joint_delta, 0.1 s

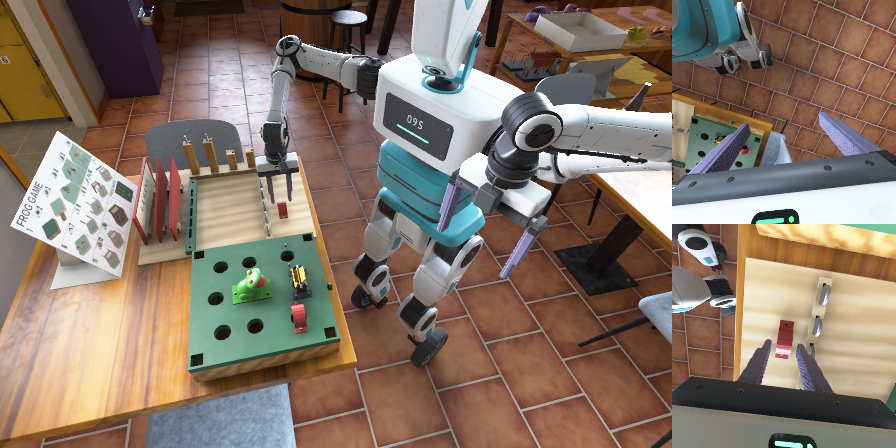R joints 88 81 -115 124 -106 68 -17, 322 -361 65, 0 0 -100, 89 -46 0, 47. L joints -6 125 35 116 -47 95 -139, 319 304 418, 0 0 -100, 0 100 0, 128. Torso joints 387. Base. Camera 807 465 939, -46 -51 -73, -76 65 2

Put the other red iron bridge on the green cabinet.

R489492496491493487502500 B500500500
